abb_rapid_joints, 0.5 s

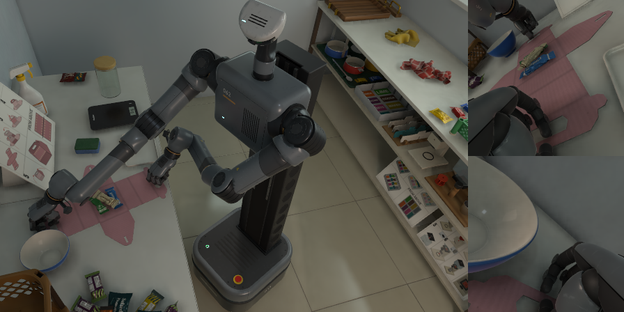R joints 43 18 -23 37 9 -44 43, 741 -316 0, 0 0 -100, 94 -35 0, 0, tips 17 33 108, 25 56 110, 6 44 69, -13 41 62. L joints 50 -12 -103 78 15 -92 119, 311 -240 0, 0 0 -100, -100 -4 0, 0, tips 17 -33 108, 25 -55 110, 6 -44 69, -13 -41 61. Torso joints 720. Base. Camera 801 630 1209, -50 -47 -73, -74 67 7
T_ROB_R: MoveAbsJ [43.0,18.2,-22.6,36.8,8.5,-44.1,42.7], vmax, fine, tool0;
T_ROB_R: g_MoveTo 0.1;
T_ROB_R: Set_thumb [17.2,33.3,108.0];
T_ROB_R: Set_index [24.7,55.8,109.7];
T_ROB_R: Set_middle [5.6,44.0,69.4];
T_ROB_R: Set_ring [-13.2,40.6,61.5];
T_ROB_L: MoveAbsJ [50.1,-12.2,-103.3,78.0,15.4,-92.0,118.8], vmax, fine, tool0;
T_ROB_L: g_MoveTo 0.3;
T_ROB_L: Set_thumb [17.1,-32.9,108.2];
T_ROB_L: Set_index [24.7,-55.4,109.6];
T_ROB_L: Set_middle [5.6,-43.9,68.9];
T_ROB_L: Set_ring [-13.3,-40.7,60.8];
Set_torso [720.4];
Set_base [0.0,0.0,0.0];

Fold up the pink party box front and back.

T_ROB_R: MoveAbsJ [43.7,21.7,-32.6,37.7,15.1,-43.4,47.4], vmax, fine, tool0;
T_ROB_R: g_MoveTo 0.0;
T_ROB_R: Set_thumb [21.3,57.1,94.0];
T_ROB_R: Set_index [22.7,34.0,92.9];
T_ROB_R: Set_middle [5.6,44.0,64.8];
T_ROB_R: Set_ring [-13.3,41.1,57.4];
T_ROB_L: MoveAbsJ [50.0,-12.4,-103.4,77.7,15.4,-91.9,118.8], vmax, fine, tool0;
T_ROB_L: g_MoveTo 0.0;
T_ROB_L: Set_thumb [21.2,-56.8,93.5];
T_ROB_L: Set_index [22.7,-33.7,92.8];
T_ROB_L: Set_middle [5.6,-44.4,64.7];
T_ROB_L: Set_ring [-13.3,-41.7,57.4];
